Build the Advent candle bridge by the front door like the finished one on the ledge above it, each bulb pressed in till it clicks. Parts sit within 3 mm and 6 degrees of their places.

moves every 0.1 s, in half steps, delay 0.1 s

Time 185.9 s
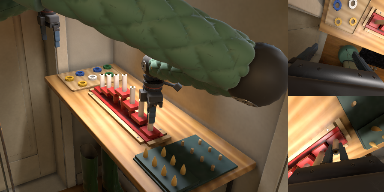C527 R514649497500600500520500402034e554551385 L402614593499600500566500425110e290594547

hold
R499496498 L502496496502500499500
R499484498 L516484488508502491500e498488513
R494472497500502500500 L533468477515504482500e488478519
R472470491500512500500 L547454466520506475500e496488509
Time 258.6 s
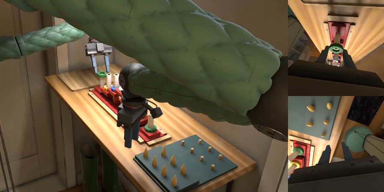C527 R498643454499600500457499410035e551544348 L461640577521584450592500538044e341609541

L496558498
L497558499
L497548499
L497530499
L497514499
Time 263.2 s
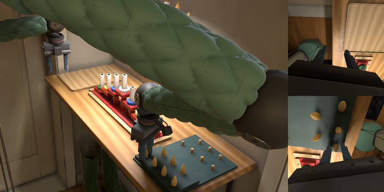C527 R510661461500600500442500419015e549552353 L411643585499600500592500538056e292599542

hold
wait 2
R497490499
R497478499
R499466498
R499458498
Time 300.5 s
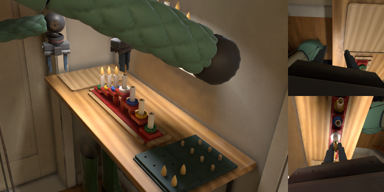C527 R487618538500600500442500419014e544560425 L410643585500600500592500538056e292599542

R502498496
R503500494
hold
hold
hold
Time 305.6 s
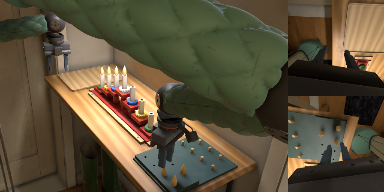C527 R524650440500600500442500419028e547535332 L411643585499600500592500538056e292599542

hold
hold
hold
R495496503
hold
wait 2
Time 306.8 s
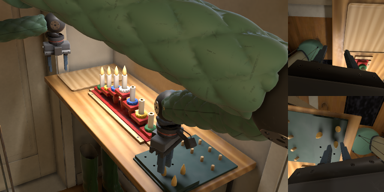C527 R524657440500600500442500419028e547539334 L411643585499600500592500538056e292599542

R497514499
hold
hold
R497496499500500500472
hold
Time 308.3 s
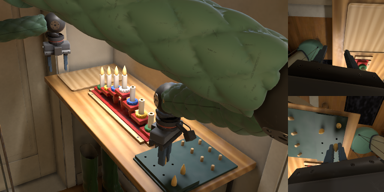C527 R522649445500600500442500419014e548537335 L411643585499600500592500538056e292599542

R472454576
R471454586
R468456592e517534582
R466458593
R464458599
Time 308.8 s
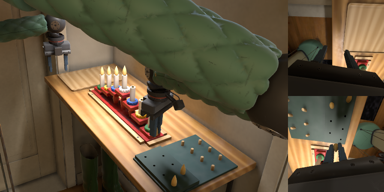C527 R515637468500600500442500419014e552545353 L411643585499600500592500538056e292599543

R466460598
R464462599502500499500
R464462602
R465466601
R465468601
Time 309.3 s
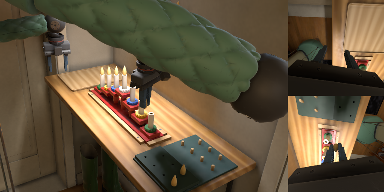C527 R506628495500600500442500419014e552554379 L411643585499600500592500538056e292599542

R466472598
R465474596
R468480590
R474486575
R480492558
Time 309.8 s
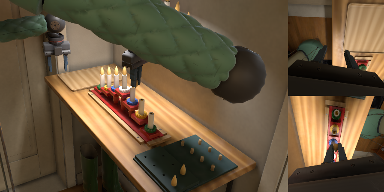C527 R498623520500600500442500419014e549559405 L411643585500600500592500538056e292599542

R489504529
R497512506
hold
hold
R501498497
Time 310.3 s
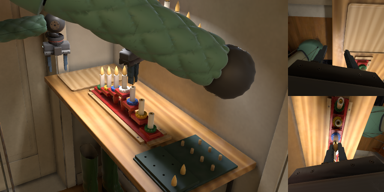C527 R496624524500600500442500419014e547561409 L410643585500600500592500538056e292599542

hold
hold
hold
R501498497
R501498495
R501498495
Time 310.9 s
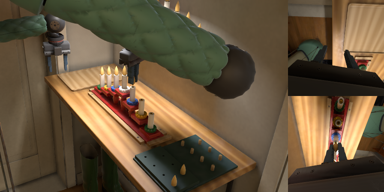C527 R497625524500600500442500419014e547561408 L410643585500600500592500538056e292599542

hold
hold
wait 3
R499502498
R500506500
R499510498
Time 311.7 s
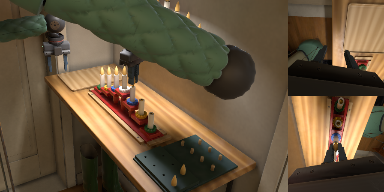C527 R497626524500600500442500419014e547561408 L411643585500600500592500538056e292599542

R499512498
R499518498
R501522497
R500526496500500500500
R501532497
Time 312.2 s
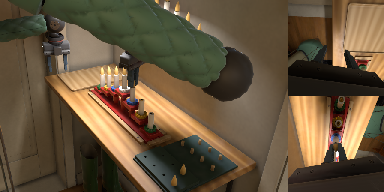C527 R497628524500600500442500419014e546562409 L410643585500600500592500538056e292599542

hold
R501532497
hold
hold
R501510497
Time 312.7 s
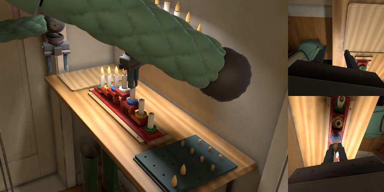C527 R497629524500600500442500419014e546563409 L411643585500600500592500538056e293599543

R501498497500500500513
R501496497
hold
R500496496
R499492494
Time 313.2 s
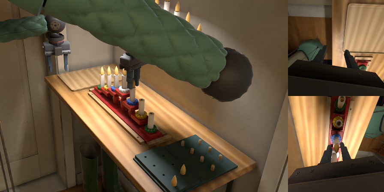C527 R497629525500600500442500419027e546562409 L411643585500600500592500538056e292599542

R500482496
R502472496
R520478482
R539490464
R556504438
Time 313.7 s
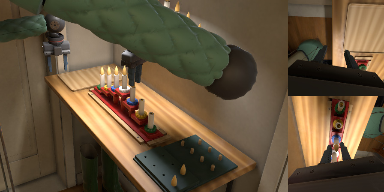C527 R501625521500600500442500419027e549559404 L410643585500600500592500538056e292599542

R563512418
R559516406e517474409
R557518403e515472409
R549522405e509476412
R550528402e504476410
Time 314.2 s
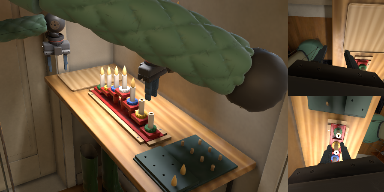C527 R517630497500600500442500419027e553552378 L411643585500600500592500538056e292599542

R545526405
R545528401
R542530400
R538528402
R537530403
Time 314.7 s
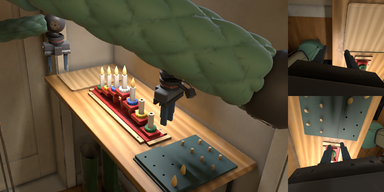C527 R529638471500600500442500419027e552543353 L411643585500600500592500538056e292599542

R534532402
R535532404
R532530410
R523526424
R517522442
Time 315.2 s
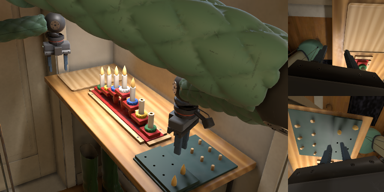C527 R538647447500600500442500419027e549534335 L411643585500600500592500538056e292599542

R509516467
R503510489
R497504499
R496500500
hold
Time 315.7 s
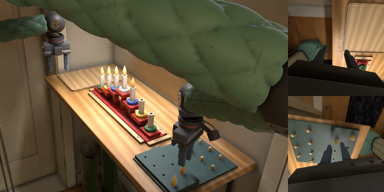C527 R539650443500600500442500419027e548534332 L411643585499600500592500538056e292599542

hold
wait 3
R497496502
hold
hold
hold
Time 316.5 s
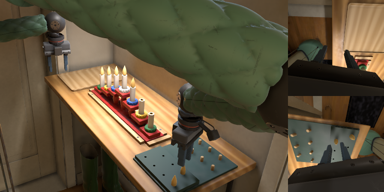C527 R539650443500600500442500419027e548534333 L411643585499600500592500538056e292599542

R497518499
R496536500
R496540500
R497534499e503520521
R497522499
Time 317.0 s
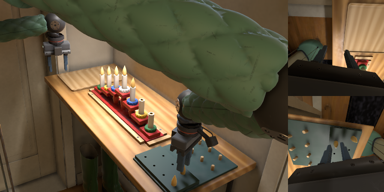C527 R539658443500600500442500419027e548538335 L411643585499600500592500538056e292599542

R500510500
R497504499
hold
R497496499
R497496499500500500472
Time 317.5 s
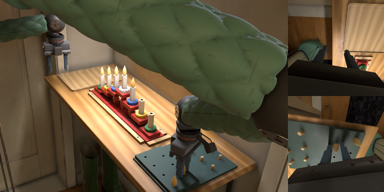C527 R539661443500600500442500419027e548538336 L411643585499600500592500538056e292599542

hold
hold
hold
R498494501
R498484501
R497472499
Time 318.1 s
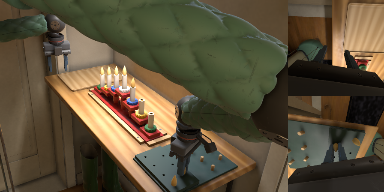C527 R539660443500600500442500419014e548538336 L411643585499600500592500538056e292599542

R497462499
R497454502
R488452519
R477454541
R469456562
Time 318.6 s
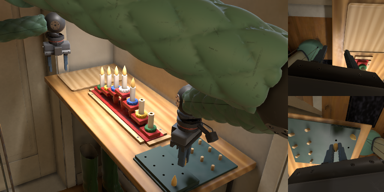C527 R537650445500600500442500419014e549535336 L411643585499600500592500538056e292599542

R461458573
R458462579
R454460589e514536577
R452460592e513538587
R452462594e511538591
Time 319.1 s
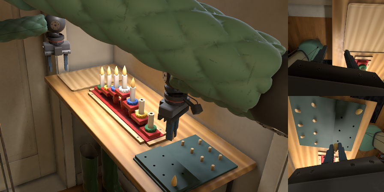C527 R527640467500600500442500419014e552543352 L411643585499600500592500538056e292599542

R451466595
R451468595
R452470592502500499500
R452472592
R454476589
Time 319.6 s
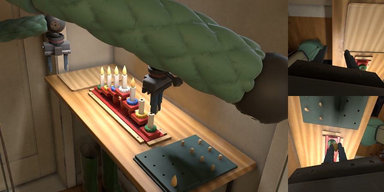C527 R515632492500600500442500419014e552553376 L411643585499600500592500538056e292599542

R457480582
R464488567
R473494553
R484504528
R493510508
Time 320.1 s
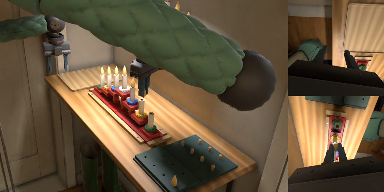C527 R506629511500600500442500419014e550558394 L411643585500600500592500538056e292599542

R500508496
R500502496
hold
hold
hold
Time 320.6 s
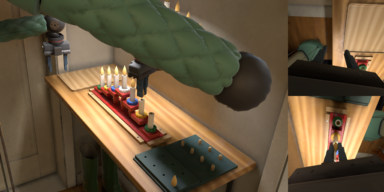C527 R505631511500600500442500419014e550559394 L411643585500600500592500538056e292599542

hold
R501498497
hold
R501498497
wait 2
R499502498
R497506499
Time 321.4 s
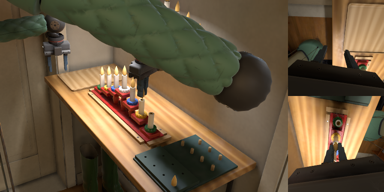C527 R506631511500600500442500419014e550559393 L411643585500600500592500538056e292599542

R497508499
R499510498
R499518498
R499524498
R499524498
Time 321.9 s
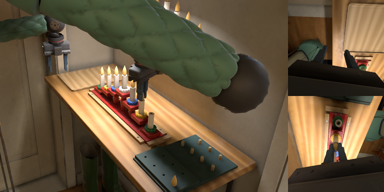C527 R505634511500600500442500419014e549560394 L410643585500600500592500538056e292599542

R501530497500500500500
R501532497
hold
hold
hold
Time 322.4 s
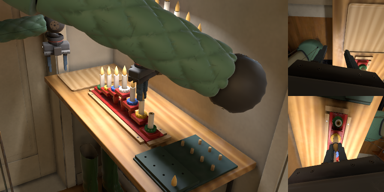C527 R505635511500600500442500419015e549561394 L410643585500600500592500538056e293599542

R501512497
R501496497500500500513
R501494497
hold
hold
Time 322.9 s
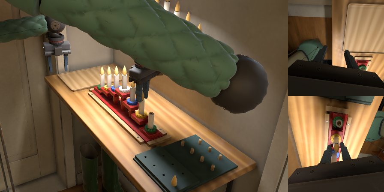C527 R506635511500600499442500419028e549561394 L411643586499600500592500538056e292599542

R495492496
R496482498
R502472496
R523476480500502500500
R542486457
